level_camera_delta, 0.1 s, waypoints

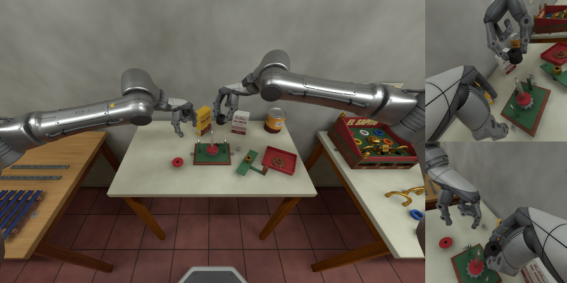R 33 372 485, -28 93 -22, -59 1 80, 25, tips 15 29 134, 26 70 135, 6 70 135, -12 46 60. L -92 413 464, 15 98 -10, -57 0 -82, 35, tips 13 -15 134, 16 -86 135, 7 -47 80, -11 -44 71. Base. Head 0 46. Camera 1342, 0 72 69, 100 0 0

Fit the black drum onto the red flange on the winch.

R471512492500494501485t500522493i498486495m500491497r500500500 L448500493505500508501t500500500i500500500m500500500r500500500 B500500500 E502500
